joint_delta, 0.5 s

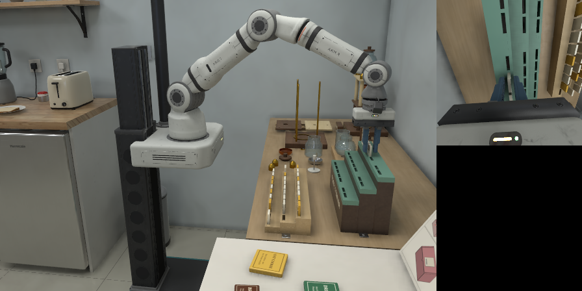R joints 19 47 71 0 62 -109, 689 -216 193, 0 0 -100, -100 0 0, 18. Torso joints 541. Base. Camera 445 -1396 577, -18 93 -31, 98 18 -3

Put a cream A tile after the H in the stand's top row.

R524443538500519476500 B500500500
